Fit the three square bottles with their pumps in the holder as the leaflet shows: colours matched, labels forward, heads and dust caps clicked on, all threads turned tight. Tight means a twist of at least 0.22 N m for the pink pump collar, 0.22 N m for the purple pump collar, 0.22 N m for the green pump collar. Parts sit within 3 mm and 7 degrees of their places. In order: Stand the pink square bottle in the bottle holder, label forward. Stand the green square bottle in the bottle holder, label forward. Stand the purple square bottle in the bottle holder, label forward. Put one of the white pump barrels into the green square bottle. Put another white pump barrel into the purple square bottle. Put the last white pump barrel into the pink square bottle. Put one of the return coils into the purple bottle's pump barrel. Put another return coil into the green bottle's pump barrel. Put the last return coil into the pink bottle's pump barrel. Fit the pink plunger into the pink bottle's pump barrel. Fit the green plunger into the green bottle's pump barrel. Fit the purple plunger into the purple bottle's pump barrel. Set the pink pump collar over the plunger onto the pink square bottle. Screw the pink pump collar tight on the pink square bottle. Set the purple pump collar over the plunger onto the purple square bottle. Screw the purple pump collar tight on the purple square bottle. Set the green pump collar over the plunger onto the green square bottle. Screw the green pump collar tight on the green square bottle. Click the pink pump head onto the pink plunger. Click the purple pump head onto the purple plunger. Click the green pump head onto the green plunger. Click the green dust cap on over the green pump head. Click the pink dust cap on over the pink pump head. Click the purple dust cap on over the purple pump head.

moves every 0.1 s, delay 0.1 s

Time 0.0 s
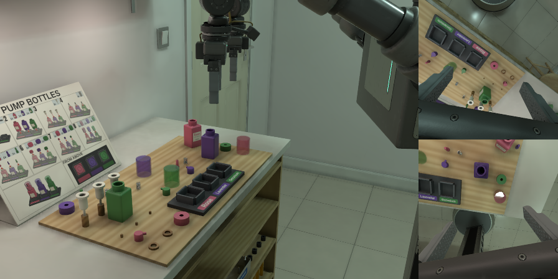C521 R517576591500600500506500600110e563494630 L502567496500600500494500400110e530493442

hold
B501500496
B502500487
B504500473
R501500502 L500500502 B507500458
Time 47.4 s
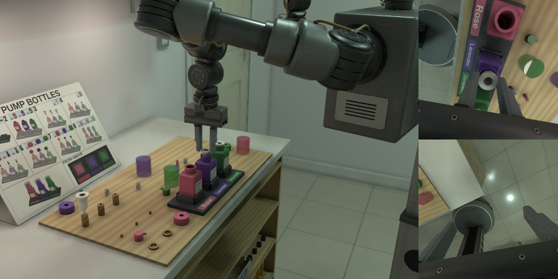C521 R574576648500600500563500578110e634494654 L496617530500600500408500540030e474519482

hold
hold
L500500500
hold
L500500500500500500513
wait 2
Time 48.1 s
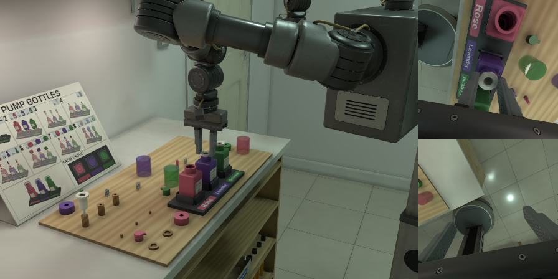C521 R574576648500600500563500578110e634494654 L496618530500600500408500540030e474519482

hold
hold
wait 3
L500493500
L499488500500500500503
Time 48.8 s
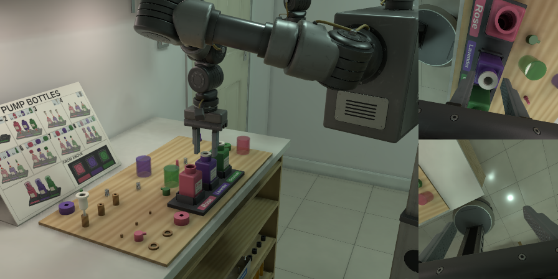C521 R574576648500600500563500578110e634494654 L496618530500600500408500540043e474519482

L495487497
L488492491
L475496484
L462499476
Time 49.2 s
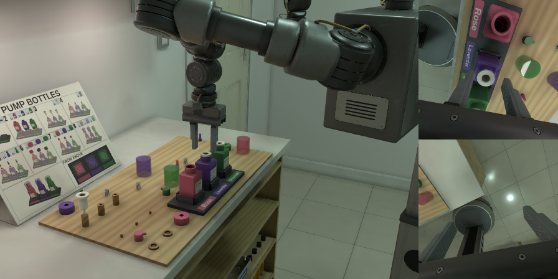C521 R575576648500600500563500578110e634494654 L493614528500600500408500540046e474517476

L449501468e498503455
L441501463e500504452
L438502461e502505457
L438503461e502508463
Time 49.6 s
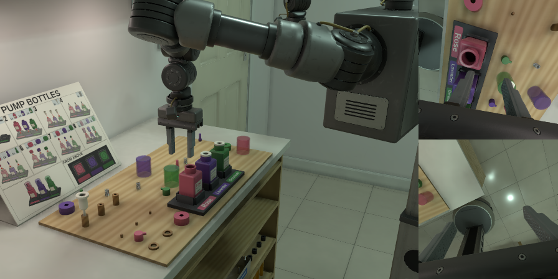C521 R574576648500600500563500578110e634494654 L474614515500600500408500540046e475519458

L437504461e502508472
L437506462e501512477
L437508461e500515484
L438508462
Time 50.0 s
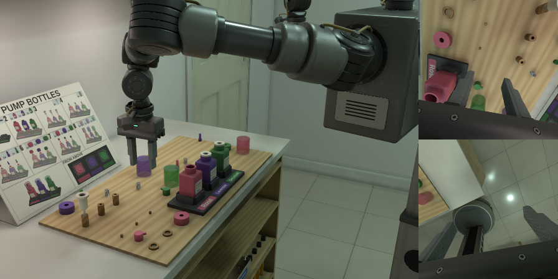C521 R574576648500600500563500578110e634494654 L450616499501600500408501540046e475523448

L441507463
L446506467
L456506474e496514511
L468505482e497511510
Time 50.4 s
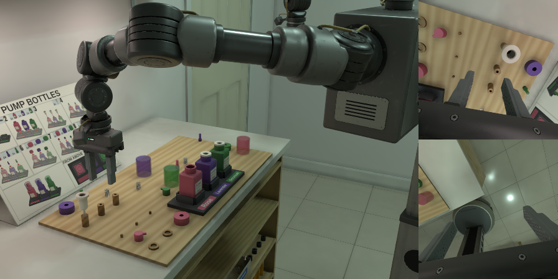C521 R574576648500600500563500578110e634494654 L429619484501600500408501540046e474528450

L482504490
hold
L499500500
hold
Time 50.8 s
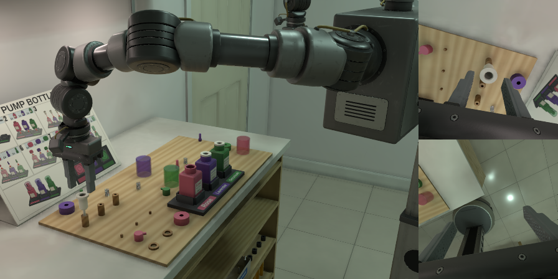C521 R574576648500600500563500578110e634494654 L423620480500600500408500540046e474529452

hold
hold
L500505500
L500509500
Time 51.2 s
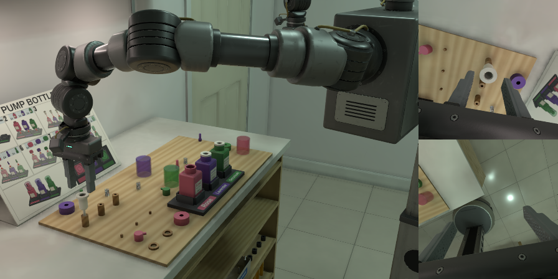C521 R574576648500600500563500578110e634494654 L423620480500600500408500540046e474530452

L500510500
L500508501
L500507500e499509498
L501506500
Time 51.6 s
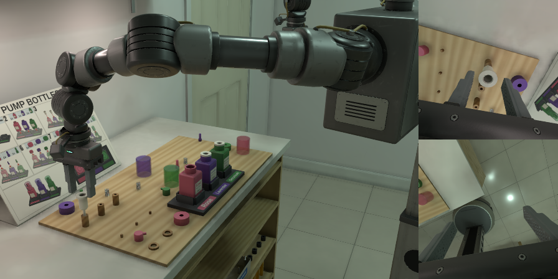C521 R574576648500600500563500578110e634494654 L423624480500600500408500540046e473532453

hold
L500501500
hold
L500499500500500500475
hold
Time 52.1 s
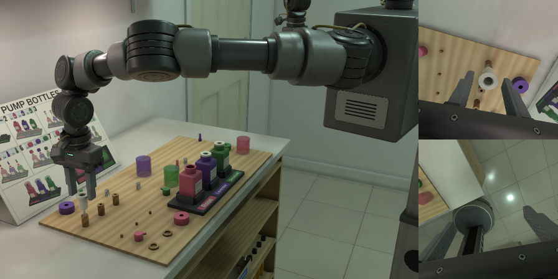C521 R574576648500600500563500578110e634494654 L423625480500600500408500540046e473533453

L500500500
hold
hold
hold
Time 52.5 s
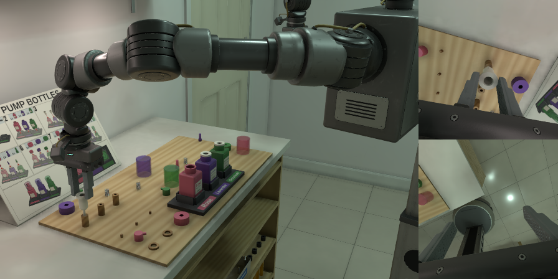C521 R574576648500600500563500578110e634494654 L423625480500600500408500540030e473533453

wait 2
L500496500
L500491500
L500482500
L501474500
